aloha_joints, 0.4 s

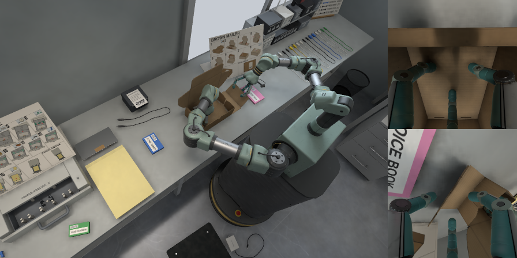R joints 73 55 -77 110 -105 75 123, 477 -167 67, 9 53 -84, 4 84 54, 70, tips 0 -43 145, 37 21 145, -38 21 146. L joints 82 30 -91 98 -130 104 60, 500 127 16, 0 0 -100, 91 42 0, 70, tips 0 43 146, 37 -22 145, -38 -22 145. Torso joints 295. Base. Camera 102 771 1190, 28 -40 -87, -67 -73 12
[1.439, 0.523, -1.588, 1.703, -2.261, 1.817, 1.052, 0.49, 0.000, 0.043, 0.146, 0.037, -0.022, 0.145, -0.038, -0.022, 0.145, 1.278, 0.957, -1.339, 1.919, -1.829, 1.314, 2.153, 0.49, 0.000, -0.043, 0.145, 0.037, 0.021, 0.145, -0.038, 0.021, 0.146, 0.295, 0.000, 0.000, 0.000]

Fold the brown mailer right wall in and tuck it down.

[1.415, 0.519, -1.596, 1.698, -2.279, 1.795, 1.063, 0.47, 0.000, 0.043, 0.146, 0.028, -0.020, 0.145, -0.040, -0.024, 0.147, 1.155, 0.880, -1.298, 1.880, -1.798, 1.159, 2.175, 0.49, 0.000, -0.043, 0.145, 0.037, 0.022, 0.146, -0.037, 0.021, 0.146, 0.294, 0.000, 0.000, 0.000]
